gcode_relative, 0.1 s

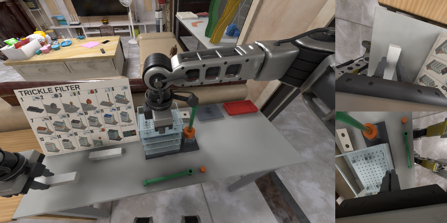R 355 12 969, 0 0 -100, -99 -16 0, 3. L 243 413 836, 0 0 -100, 99 16 0, 28. Base. Camera 119 -2 1314, 67 -2 -74, -3 -100 0

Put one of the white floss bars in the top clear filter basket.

T1 G91 G1 X0.0 Y0.0 Z0.0 A0.0 B0.0 C0.0 S17.6
T2 G91 G1 X0.0 Y0.0 Z0.0 A0.0 B0.0 C0.0 S0.4
